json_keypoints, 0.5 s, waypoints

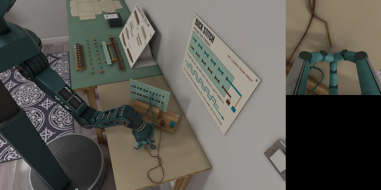R 209 -503 17, 1 0 -100, -55 84 -1, 0, tips 0 -5 137, 6 3 138, -9 5 137. Base. Camera -194 -753 889, 56 37 -74, 59 -81 4
{"arm": {"points": [208.1, -503.1, 136.7, 214.8, -511.7, 16.8, 203.8, -495.0, 16.7], "thumb": [0.0, -5.5, 137.5], "index": [5.9, 3.4, 138.2], "middle": [-9.2, 5.3, 137.3]}, "base": [0.0, 0.0, 0.000]}

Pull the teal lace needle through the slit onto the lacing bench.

{"arm": {"points": [228.1, -494.2, 120.2, 233.5, -503.0, 0.3, 222.6, -486.2, 0.2], "thumb": [0.0, 5.6, 129.5], "index": [-9.1, -5.6, 125.2], "middle": [3.8, -1.7, 126.3]}}
